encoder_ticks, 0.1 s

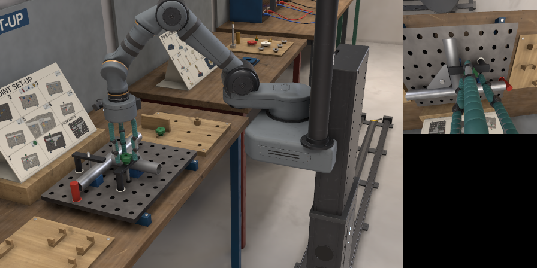R joints -16 -12 35 104 -12 47 156, 539 217 131, 0 0 -100, -64 77 0, 48. Torso joints 860. Base. Camera -300 1414 917, 38 -81 -45, -91 -41 -4
1865,1913,2450,3236,1908,2582,3824,48,860,0,0,2048

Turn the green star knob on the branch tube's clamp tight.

1880,1892,2451,3233,1908,2583,3699,48,860,0,0,2048
